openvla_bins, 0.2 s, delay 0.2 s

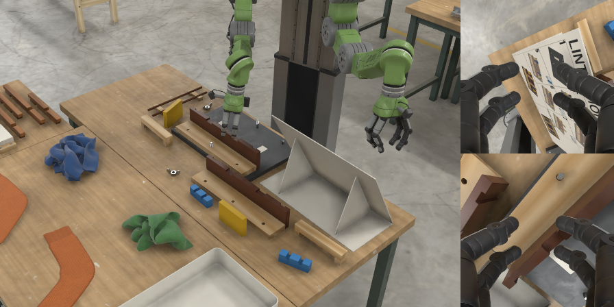R -2 -81 2009, -13 85 52, 10 -51 86, 38, tips 18 -27 147, 18 27 147, -18 27 146, -18 -27 147. L 442 -26 1621, 1 90 43, -96 13 -24, 38, tips 18 27 147, 18 -27 147, -18 -27 147, -18 27 147. Base. Camera 1273, 1 -80 -60

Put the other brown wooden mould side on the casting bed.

135 146 109 139 60 86 76 128 128 128 128 128 128 128 128 128 128 128 128 129 128 128 128 127 127 76 128 128 128 128 128 128 128 128 128 128 128 128 128 128 128
